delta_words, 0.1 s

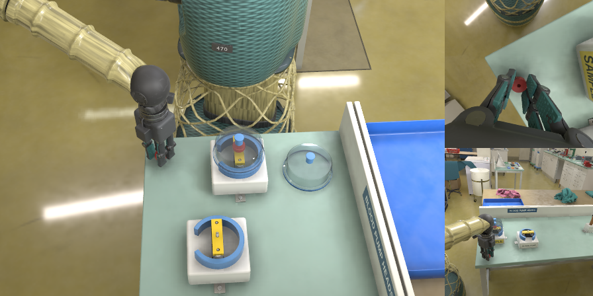R -156 1029 770, 0 100 -1, 77 0 -63, 24. Camera 1065, 0 80 61, 100 0 0

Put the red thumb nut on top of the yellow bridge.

R right 7 up 30 near 11 tipnear 4 ccw 3 close 24
